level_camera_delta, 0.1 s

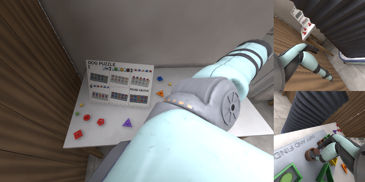R 387 652 298, -2 100 -1, -94 -2 -34, 9, tips 13 24 104, 13 54 105, 6 38 53. L -243 662 -310, 0 100 0, 5 0 -100, 81, tips 13 10 103, 18 -89 104, 3 -90 105. Base. Head -55 52. Camera 1476, 2 80 60, 100 -2 0

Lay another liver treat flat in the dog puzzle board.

R499502500500500499491t502521492i503479492m500500500 L500500500 B500500500
